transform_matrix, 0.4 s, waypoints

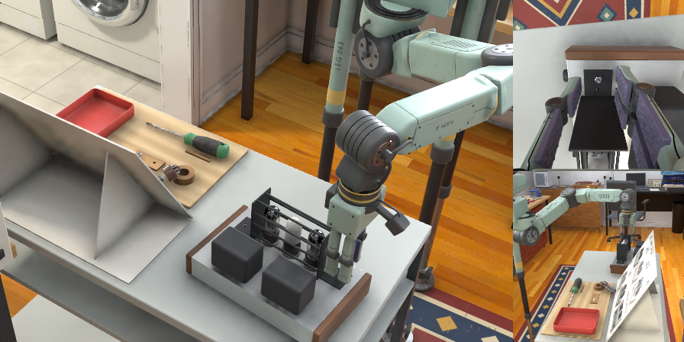R 764 130 103, 1 0 -100, 98 -18 1, 38. Base. Camera 1631 356 1037, -69 -32 -65, -45 89 4
matrix: 0.175 0.985 0.006 0.764 0.985 -0.175 0.001 0.130 0.002 0.005 -1.000 0.103; gripper: 0.038
base: 0.000 0.000 0.000

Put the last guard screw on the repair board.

matrix: 0.178 0.984 0.005 0.765 0.984 -0.178 0.001 0.131 0.002 0.005 -1.000 0.072; gripper: 0.016
